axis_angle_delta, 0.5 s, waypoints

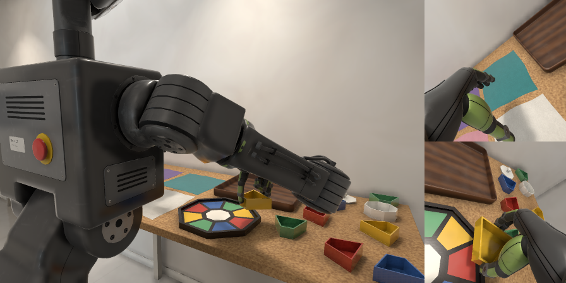R 473 -181 94, 0 0 -100, 82 -57 0, 68, tips 15 4 125, 24 88 125, 7 88 125, -10 43 56, -22 42 51. L 547 197 211, 0 0 -100, -100 0 0, 96, tips 15 12 123, 21 -106 124, 4 -106 125, -13 -107 122, -28 -104 102. Base. Camera -263 -453 386, 86 49 -14, 50 -87 1

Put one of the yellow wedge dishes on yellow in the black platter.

right position: 4.1 5.4 -0.8; rotation: -0.02 -0.01 -1.00 15.0; gripper: 5.4; thumb: 0.1 1.5 0.0; index: -0.1 -0.8 0.0; middle: 0.0 -0.7 -0.1; ring: 0.0 0.0 0.0; little: 0.1 0.0 0.0
left position: 0.0 0.1 0.0; rotation: -0.83 -0.53 -0.19 0.1
base: 0.0 0.0 0.0
